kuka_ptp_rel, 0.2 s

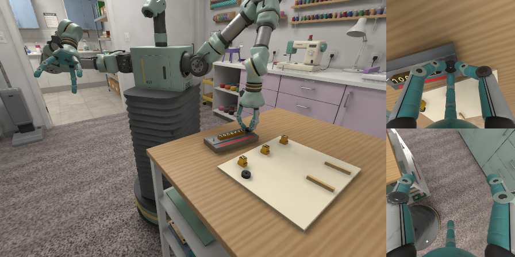R joints 86 63 -45 141 -128 110 -48, 418 -221 1026, 61 31 -73, 10 -95 -31, 142, tips 0 -82 147, 71 41 147, -71 41 147. L joints 2 138 -49 137 -80 34 155, 200 480 836, 0 1 -100, -88 48 0, 21, tips 0 18 147, 16 -9 147, -16 -9 147. Torso joints 227. Base. Camera 946 503 1166, -85 -31 -43, -34 94 -1

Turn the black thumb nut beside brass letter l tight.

L: PTP_REL {A1 -0.46, A2 0.23, A3 0.01, A4 -0.03, A5 0.52, A6 -0.45, A7 4.51}
L: GRIP(20.2)
